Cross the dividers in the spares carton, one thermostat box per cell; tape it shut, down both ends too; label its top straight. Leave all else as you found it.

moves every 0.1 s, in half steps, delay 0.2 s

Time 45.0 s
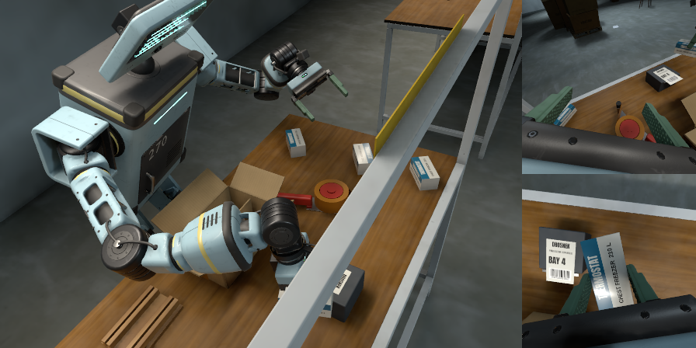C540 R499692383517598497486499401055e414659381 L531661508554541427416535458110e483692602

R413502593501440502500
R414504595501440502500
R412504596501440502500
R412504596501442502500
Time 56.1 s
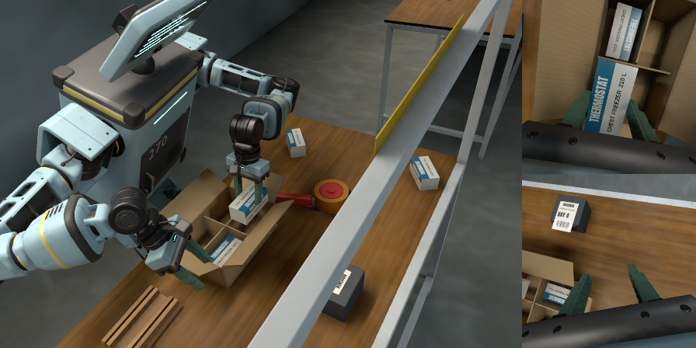C540 R450680383550586493487500401058e348646372 L468703462491598485416500554055e497667541

L498542504
L498554504500498500500
L498554501
L500550500
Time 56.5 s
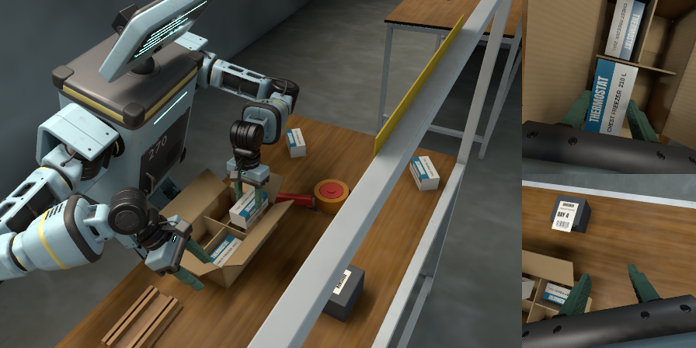C540 R450680383550586493487500401058e348646372 L468710462491598485416500554055e496671543

L500542500
L500532500
L500522500
L497518502
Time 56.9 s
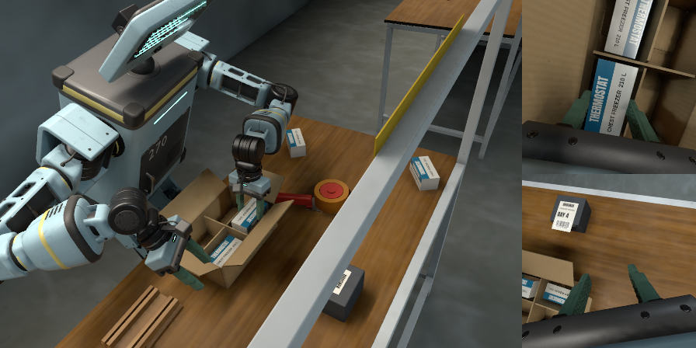C540 R450680382550586493487500401058e348646372 L468720462491598485415500553055e495676544

L494516505
L495522504
L498526501
L500518500
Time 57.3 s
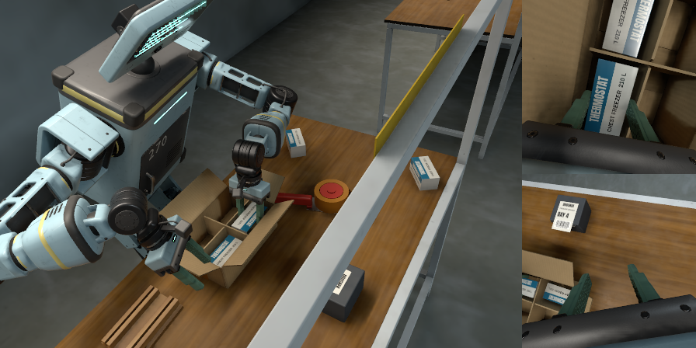C540 R450680383550586493487500401058e348646372 L467724463491598485416500554055e495678545

hold
hold
L500500500500500500510
L500500500500500500503
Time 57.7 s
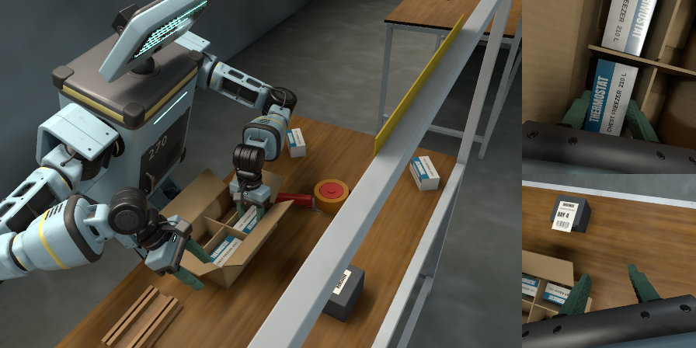C540 R450680383550586493487500401058e348646372 L467727463491598485416500553055e494679545

hold
hold
hold
hold
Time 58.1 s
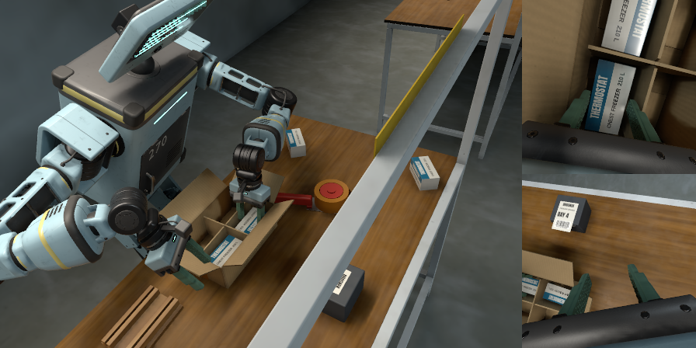C540 R450680383550586493487500401058e348646372 L467727463491598485416500553058e494679545

hold
L500476500
L500450500
L499424498
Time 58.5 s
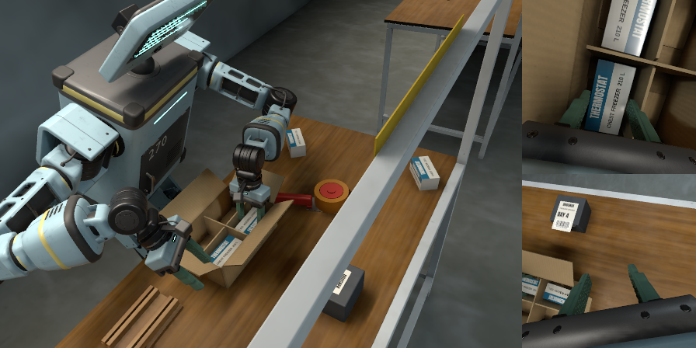C540 R450680383550586493487500401058e348646372 L467725463491598485415500553058e494678545

L499410498
L500404500
L500410500
L500430500
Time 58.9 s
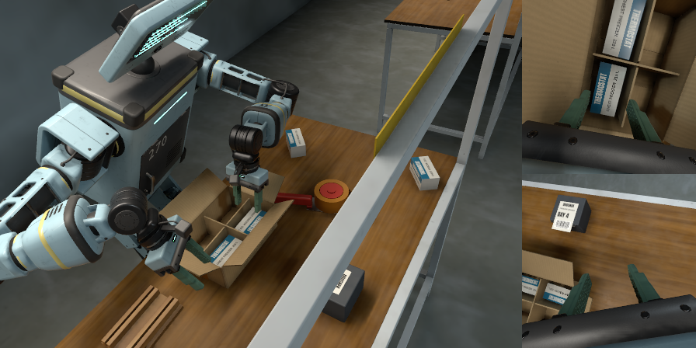C540 R450680382550586493487500401058e348646372 L467706463491598485416500554058e497669542

L500454500
L502476499
hold
hold
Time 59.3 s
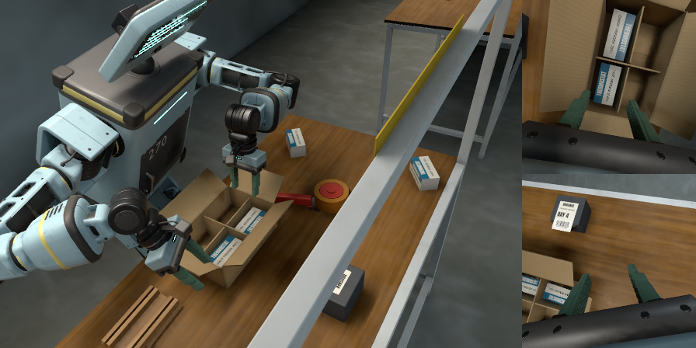C540 R450680383550586493487500401058e348646372 L467695463491598485416500554058e498663540

hold
B495499500
B484496501
B472493502
B468491502
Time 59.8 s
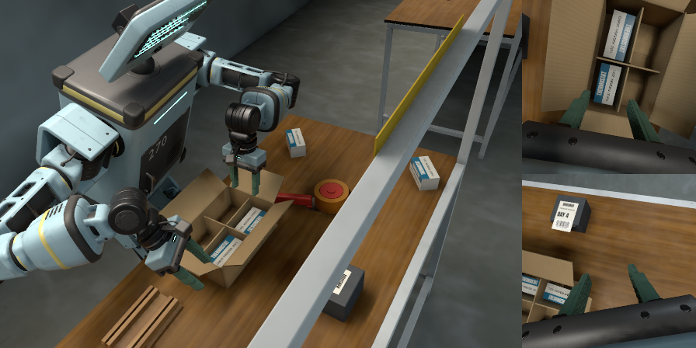C540 R450681383550587493487500401058e346646373 L466695463490598485416500553058e495663541

B475493501
hold
hold
hold
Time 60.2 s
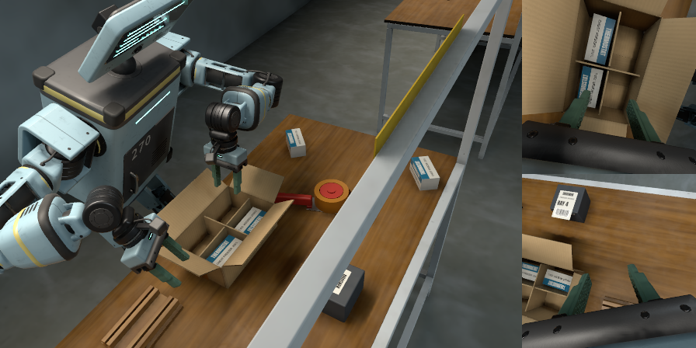C540 R436680385550586493487500401058e336646374 L453694465491599485415501553058e485663543

hold
hold
hold
hold
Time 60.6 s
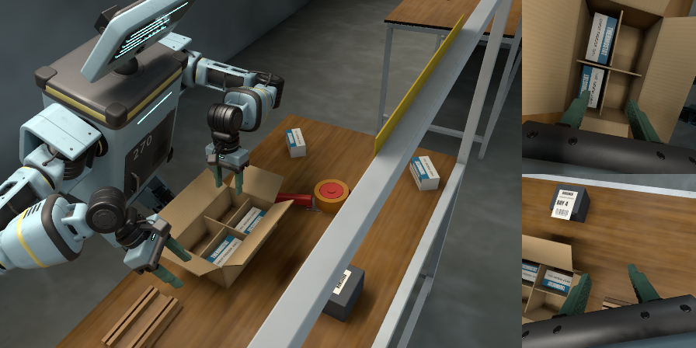C540 R438680385550586494487500401058e336646374 L455695465491598485415500553058e485663543

L518504529497494500520
L533504563496488498500
L545504591493482498500
L555506607492480499500
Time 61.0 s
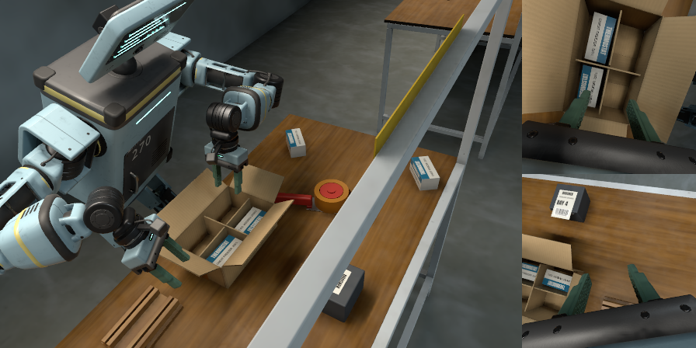C540 R438680384550586494487500401058e336646374 L457695469492598484414501550058e487664550

L560508613493478498500
L559510616493478498500
L558508614492478496500
L561506615492476496500
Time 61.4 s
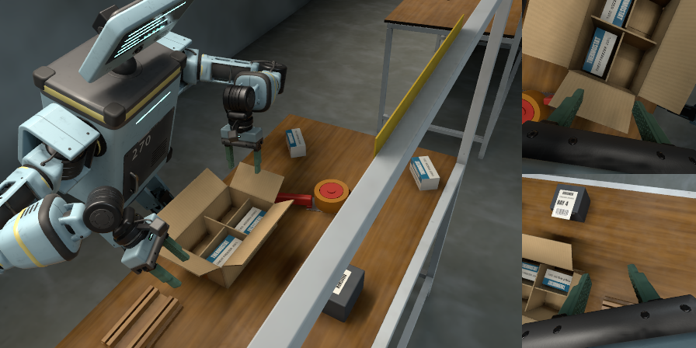C540 R438680385550586494487500401058e336646374 L469696493497597477407506536078e488667581

L560506613493478498500
L561508615493478498500
L559508616492478496500
L559508616490478497500
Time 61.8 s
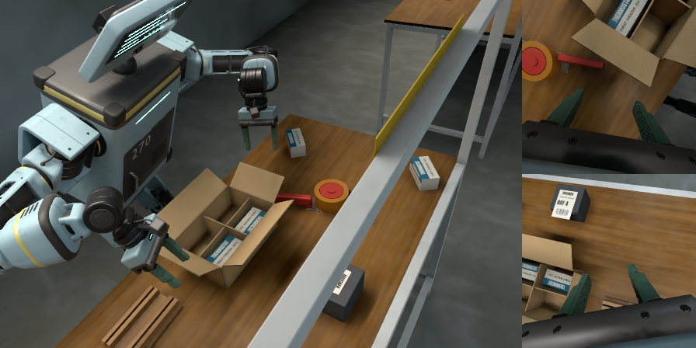C540 R438680385550586494487500401058e336646374 L481698518504595471402510519078e477665613

L561508615492478499500
L561508615493476498500
L561506615492476496500
L556506608492478496500
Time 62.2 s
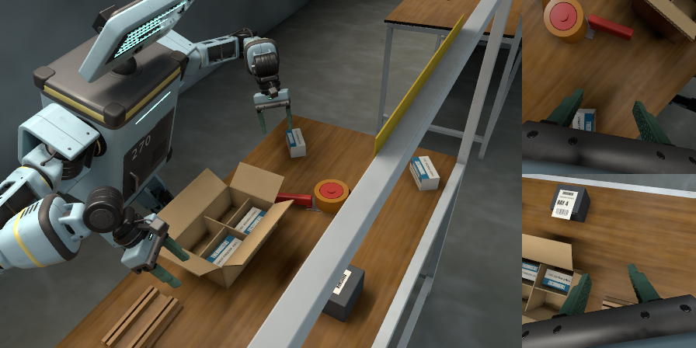C540 R438680385550586494487500401058e336646374 L494700544511593465401512501078e458656637

L546504588495482496500
L532504561496488498500
L517502532
hold
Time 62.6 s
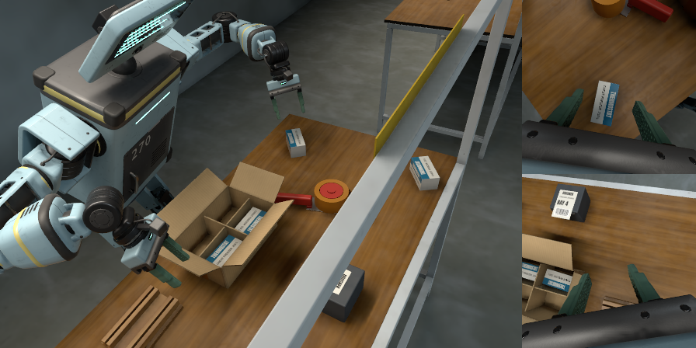C540 R438680385550586494487500401058e336646374 L505701565519591463402515486078e445646645

L500500500
hold
L500504500501500502500
L499528498508500507500
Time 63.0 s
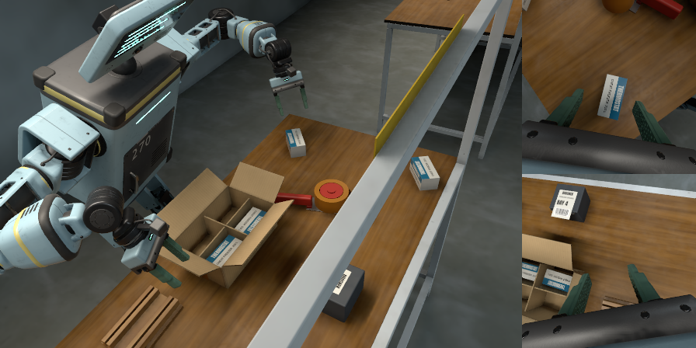C540 R438680385550586494487500401058e336646374 L506701568519591462402514484078e444645646

L499558498517500512500
L500584497525502519500
L498598497527502522500e558558457
L498586497521502517500
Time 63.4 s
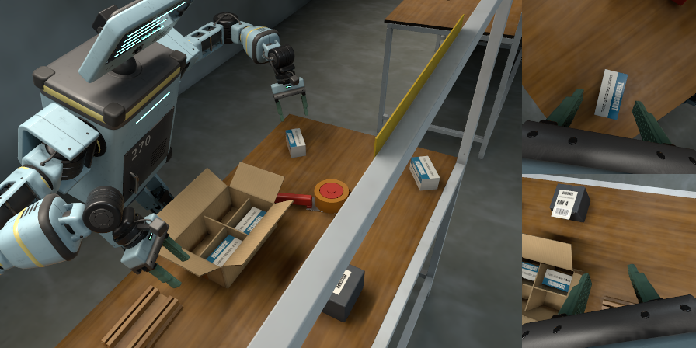C540 R438680385550586494487500401058e336646374 L506712568511596473401507486078e451653641

L499566498512500509500
L498552501
L498540501
L500520500
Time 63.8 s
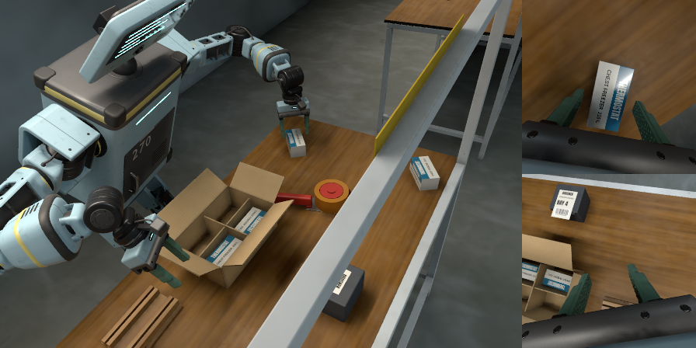C540 R438680385550586494487500401058e336646374 L506729567502598483401500487078e458661636

L500506500
hold
hold
L500500500500500500473
L500502500
